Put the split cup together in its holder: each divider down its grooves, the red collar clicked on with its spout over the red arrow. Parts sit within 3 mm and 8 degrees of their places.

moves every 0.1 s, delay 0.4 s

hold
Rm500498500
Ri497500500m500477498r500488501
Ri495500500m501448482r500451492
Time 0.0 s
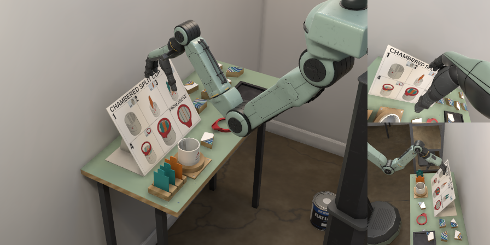C537 R469764671500600500430500571115t519487648i527625649m505626650r484626645e540765610

Ri493500499m502436455r502430465
Rm502454450r503441438
Rm502481465r504473445
hold
Rm500498492r500500491
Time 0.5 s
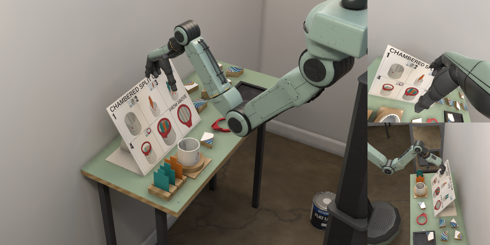C537 R469764671500600500430500571098t519487648i523624649m506585639r483591643e540765610

Ri500501500m500500494
R501502497501497501500t500503501i500497500m500500496
R503505491501492503500t500507501i500494500
R505509484502486505500t500510501i500491500
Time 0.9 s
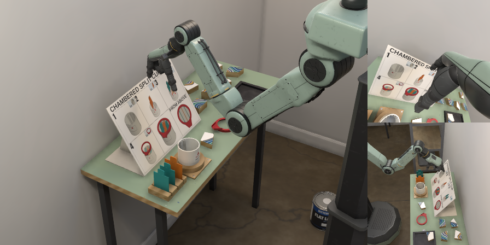C537 R469764671500600500430500571081t520487647i520621650m508553595r487548581e540765610

R507513478504480507500t500511500i500490500
R508516474506476507500t500510500i500490500
R508516474506475507500t500510500i500490500
R508517474507475507500t500510500i500490500
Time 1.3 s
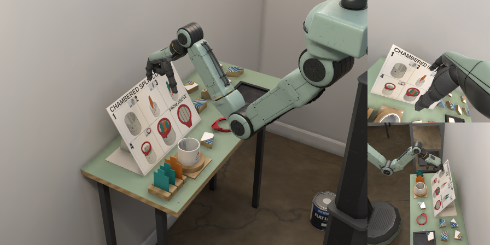C537 R469765668497600501424497565073t520492649i520615650m508553590r487548580e542767609

R507517474508475507500t500511500i500489500
R507517474508475507500t500511500i500489500
R508517473508475506500t500510500i500489500
R508517473510476505500t500510500i500489500
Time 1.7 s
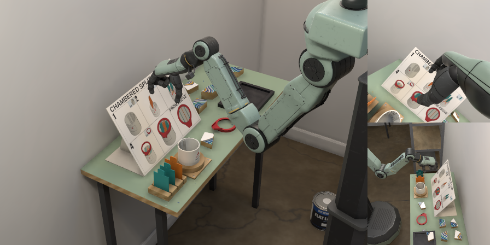C537 R472772657485599508407483533053t520505649i520603650m508553590r487548580e554775601

R507517474511477505500t499510500i500489500
R507518474511477505500t500510500i501489500
R508518473512476504500t500510500i501489500
R508518474513477504500t500510500i500494500
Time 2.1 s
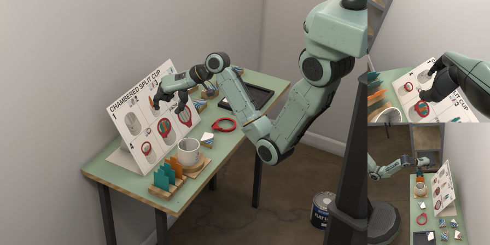C537 R475779646472595514404473493033t520518649i520589650m508553590r487548580e565782593

R508518474514478504500t500511500i500495500
R506519477514479503500t500504499i501494499m500500499
R505520483514480502500t502514495i503482494m500500497r500501497
R503519490510485501500t500501500i500501500m500500501r500500501
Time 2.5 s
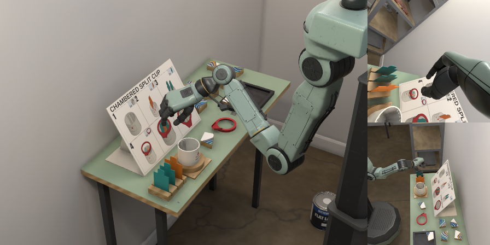C537 R477787634459589519415471455014t519531649i521575650m508552590r487548580e572785585

R501516495505493500500t500501500i500501500m500500501r500500501
R501511498501498500500t500508498i501494498m500500498r500500499
R501505499t499498501i499504501m500500501r499500500
Rt500501500i500502500m500500501r499500500
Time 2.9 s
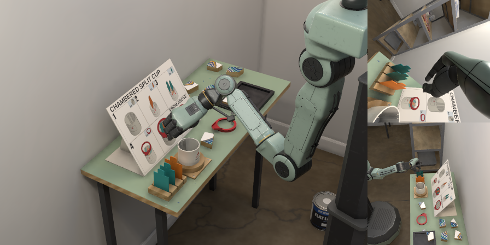C537 R479795625449582524435481427000t520543646i523562647m508553588r487549578e577787579

Rt499495502i498509503r500500501
Rt500498501
Ri499503501
hold
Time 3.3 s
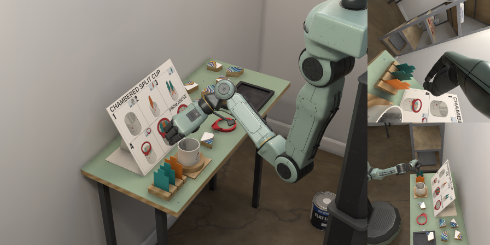C537 R480799624448582524438483424000t520544647i522566648m508552589r486548579e578787577

hold
R500501500
R500507500500499500500
R500516500
R500526500
R500531500
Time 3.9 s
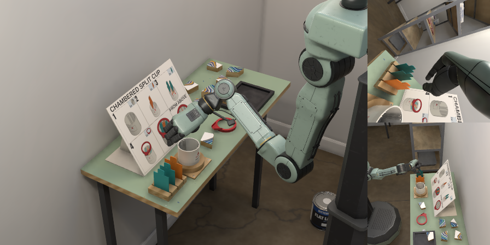C537 R480799624448582524438483424002t519541649i521571650m508553590r487549579e578787577

R500527500
R500521500
R500516500
R500512500
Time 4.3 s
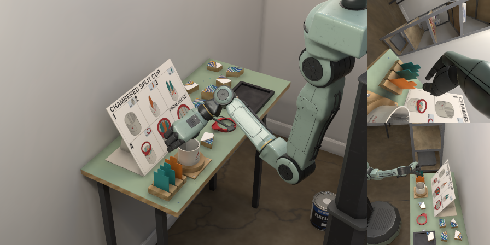C537 R479807624448582523438482423002t519541649i521571650m508553590r487549579e579787576

hold
R501501500
hold
R500500500
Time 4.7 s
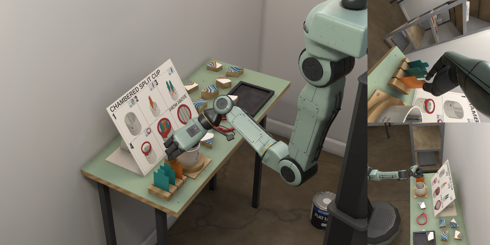C537 R479816624448582523438482423002t519541649i521571650m508553590r487549579e581787574

Rt500502500i500499500
Rt500505500i500496500
R500501500t500505500
Rt500505500i500496500
R500500500500499500500t500504500i501496500
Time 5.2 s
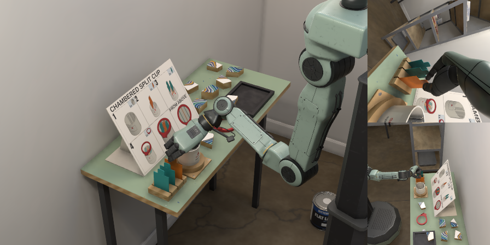C537 R480817624448582524438482423002t519541649i521571650m508553590r487549579e581787574

R500500500t500504500i501495500
Rt500501500i500497500
R500499500t501506498i501494498m500500498r500500499
R500491500t502512495i502489495m500499496r500500496
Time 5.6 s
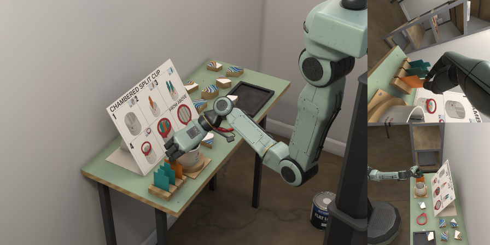C537 R479817624448582523438483423000t519546649i522567650m508553590r487549579e581787574

R500481500t502515494i503486494
R501472502m500500496r500500496
R503466506t501514495i502486495m500500496r500500497
R507460512m500500496r500500497
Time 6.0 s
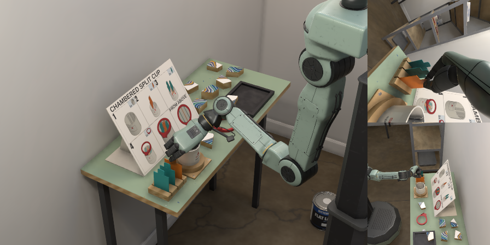C537 R480817624447582523439483423000t520548649i522565650m508553589r487549579e581787574

R511458518m500500496r500501497
R515464526
R519473532t502514495m500500496r500501497
R522486535
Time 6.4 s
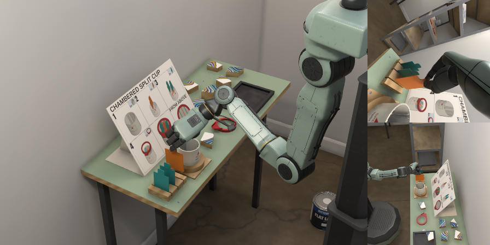C537 R481804626447582523439483423000t520549648i523565650m508552583r487549574e579787576

R521497535m500501497r500501497
R515505524
R507509512
R502508504
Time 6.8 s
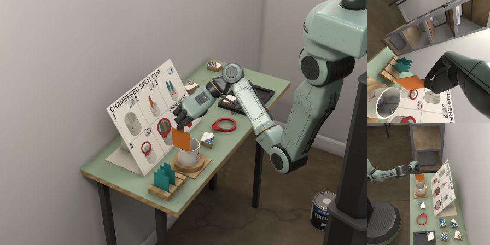C537 R488789638447582523439482423000t519549648i523564650m508552579r486550570e575785586

hold
R500501500
hold
hold
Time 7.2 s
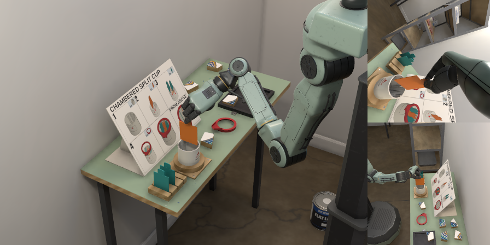C537 R494791647447582523439482423000t519549648i523564650m508553577r486551568e575784591

hold
R500500499
hold
hold
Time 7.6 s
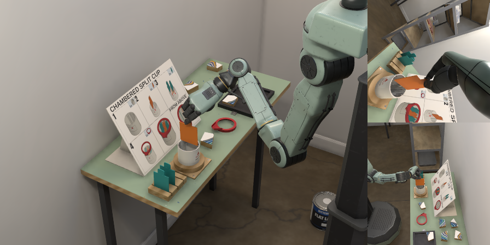C537 R494792647447582523439483423000t519549648i523564650m508553577r486551568e575784591

hold
R501501502499500501500
R501502503497500503500
R501503502
R500505500t503514495m500501499r500501500
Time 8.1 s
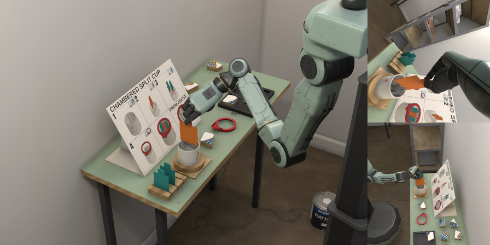C537 R494792647447582523439483423000t519549648i523564650m508553577r486551568e575784591

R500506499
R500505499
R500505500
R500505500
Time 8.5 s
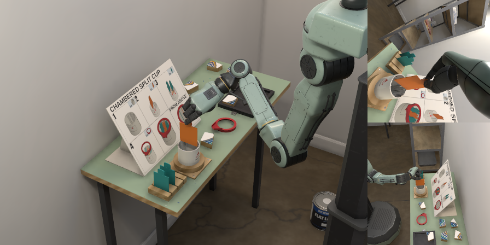C537 R494793648445581521440479423000t519549648i523564650m508553577r486551568e575784591

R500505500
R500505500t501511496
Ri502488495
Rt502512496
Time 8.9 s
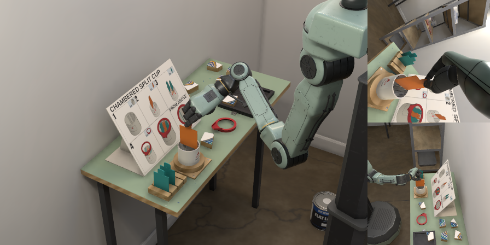C537 R494796647445581521440479423000t520551647i523562649m508554576r486552568e576784590

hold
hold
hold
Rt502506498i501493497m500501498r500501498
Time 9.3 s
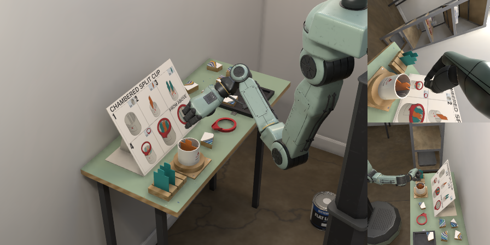C537 R494797647445581521440479423000t519551647i523563650m508554576r486552568e576784590

Rt501500500i500499500m500500499r500501499
Rt501499500i500499500m500499502r500499502
Rm500498505r500498504
R498501497t501500499i500499499m500501504r500498504
R493504489t501497500i500503500m500499506r500498505
R487508479501500499500t500493500i499507500m500499509r500499507
R482512469t500492501i499508501m500499509r500499507
R478514462m500500506r500499506
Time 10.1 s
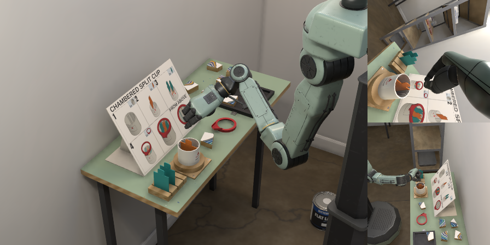C537 R494797647445581521439479423000t519548648i523564650m508553578r486551570e576784590

R477515460501501500500i499502500
R477514462501501499500
R478514464t501500500
R481512469501499500500
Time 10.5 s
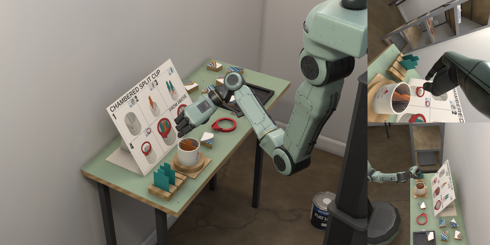C537 R487802637446582522439480423001t519542648i522572650m508553588r487549578e577786584

R487508478
R493504488500500501500
R498501495
hold
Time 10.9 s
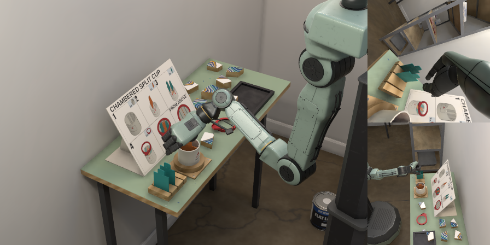C537 R477808621448582523438483423003t519540648i521572650m508553589r487548580e579787575

hold
hold
hold
R499508500
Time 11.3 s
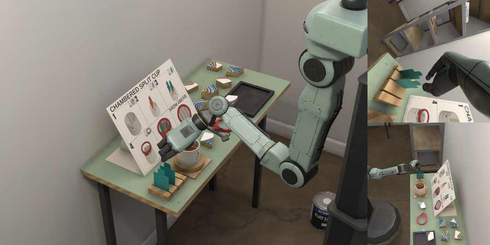C537 R474809616448582524438483423003t520540648i521572650m508553589r487548580e581787572

R499516501
R500518500
R500515500
R500509500
hold
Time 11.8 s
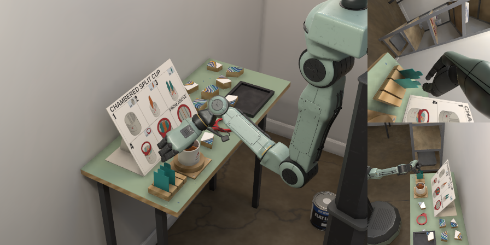C537 R474811616447582524438483423003t520540648i521572650m508553589r487548580e581788572

hold
R500501500t500501500i500498500
Rt500504500i501495500
Ri501495500
